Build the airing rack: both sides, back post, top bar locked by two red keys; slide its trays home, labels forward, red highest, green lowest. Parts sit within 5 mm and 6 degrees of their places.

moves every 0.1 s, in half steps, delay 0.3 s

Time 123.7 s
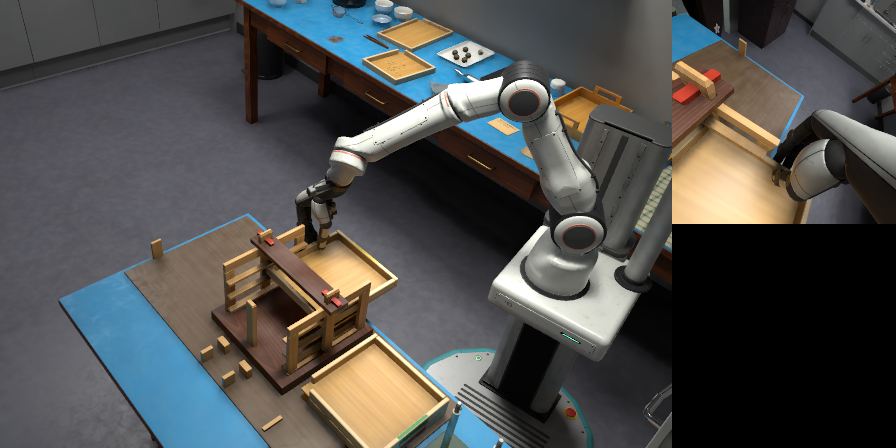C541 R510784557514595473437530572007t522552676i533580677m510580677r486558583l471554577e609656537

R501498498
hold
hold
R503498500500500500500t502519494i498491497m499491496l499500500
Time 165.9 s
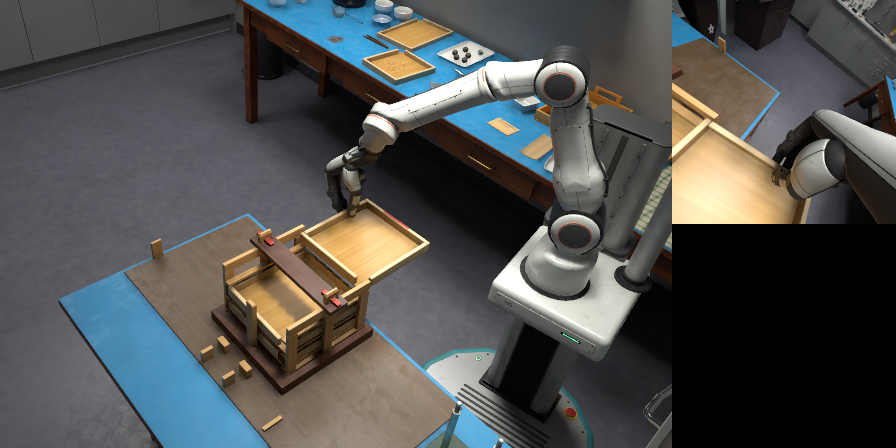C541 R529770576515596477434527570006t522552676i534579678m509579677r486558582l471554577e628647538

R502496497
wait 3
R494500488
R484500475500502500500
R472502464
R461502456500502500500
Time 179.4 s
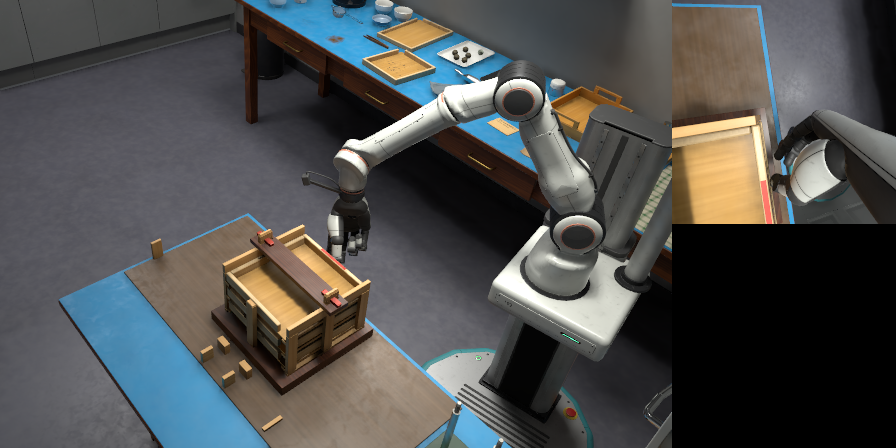C541 R523788539495571430504571571024t521544676i534589678m509589678r486557594l469556585e609657539

R511496506t500493500i500507500m500507500
R521494516t500487500i500512500m500512500
R534488528m500511500
R547482538i500506500
R552476541
R550472540501500498500
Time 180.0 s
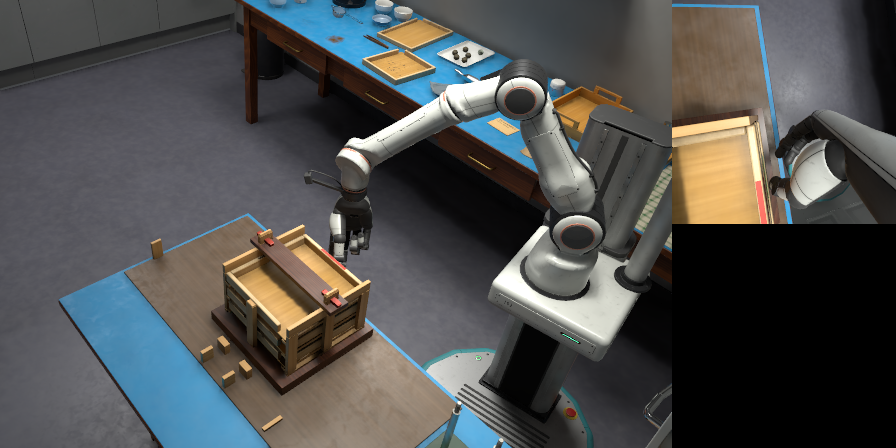C541 R525788541495571430504571571043t521534677i534598678m509599678r486557594l469556585e612655540

R540474533
R530482523
R518490513
hold
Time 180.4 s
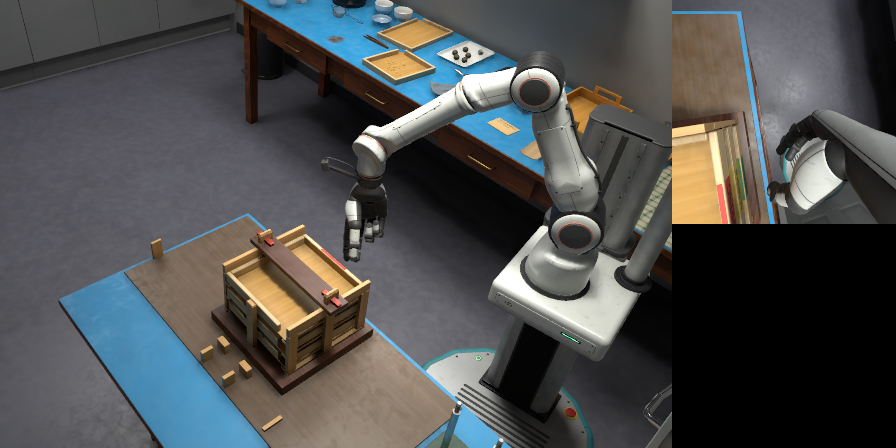C541 R536782550494571430504570571050t521531676i534602678m509602678r486557594l469556585e620651542

hold
hold
hold
hold
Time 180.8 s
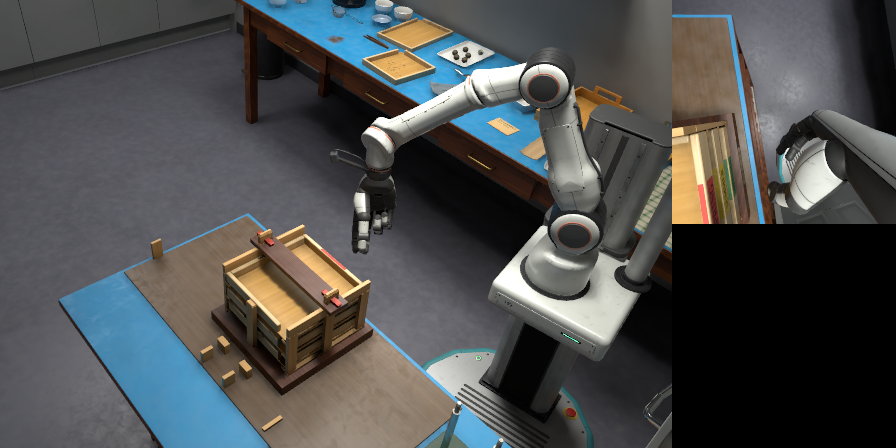C541 R539781553495571430505570571050t521531676i534602678m509602678r486557594l469556585e621650542

hold
hold
hold
hold
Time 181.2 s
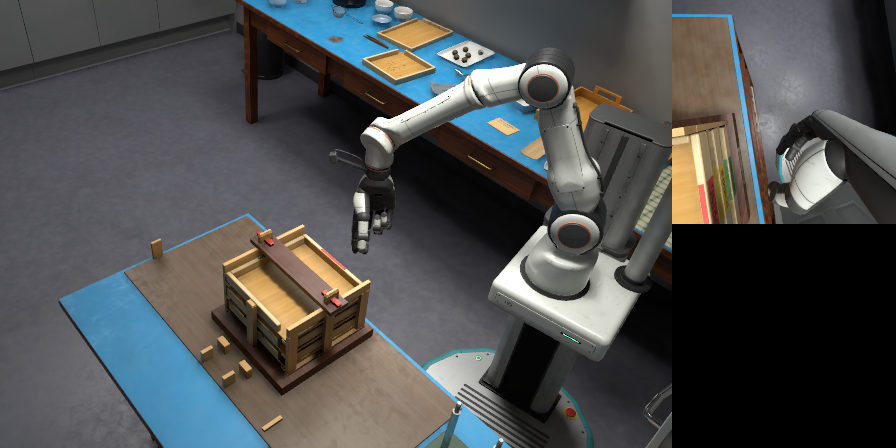C541 R539781553495571430505570571050t521531676i534602678m509602678r486557594l469556585e621650542

hold
hold
hold
hold
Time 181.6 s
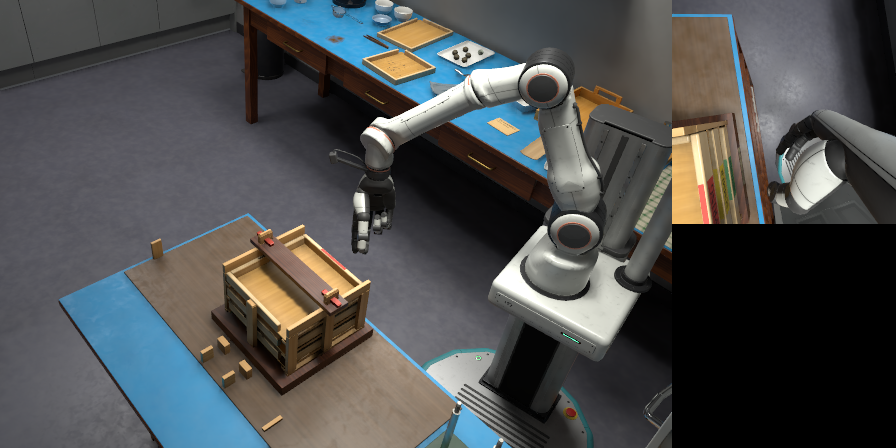C541 R539781553495571430505570571050t521531676i534602678m509602678r486557594l469556585e621650542

done
